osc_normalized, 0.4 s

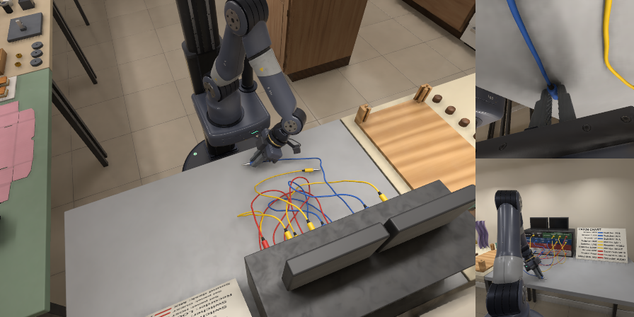R 370 7 16, -11 -56 -82, 98 -21 1, 12. Base. Camera 927 -212 886, -56 16 -82, 36 93 -6

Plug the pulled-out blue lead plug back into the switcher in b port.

[0.048, 0.025, 0.143, -0.001, 0.002, 0.153, 1.00, 0.000, 0.000, 0.000]
